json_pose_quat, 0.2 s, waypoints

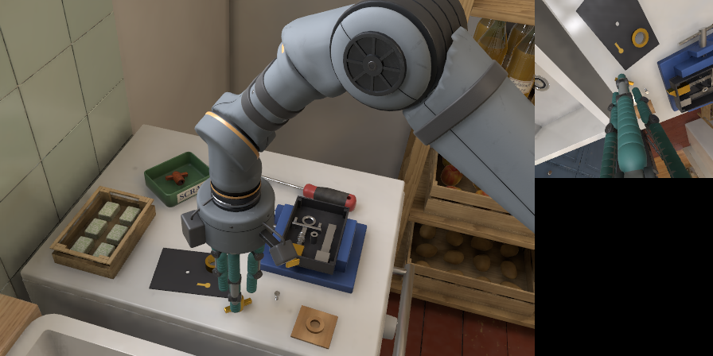R 556 -251 50, -1 0 -100, 24 -97 0, 34. Camera 395 221 714, 19 -73 -66, -96 -28 4
{"arm": {"position": [0.556, -0.251, 0.050], "rotation": [0.000, 0.993, 0.122, -0.004], "gripper": 0.034}}

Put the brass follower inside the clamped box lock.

{"arm": {"position": [0.555, -0.251, 0.038]}}
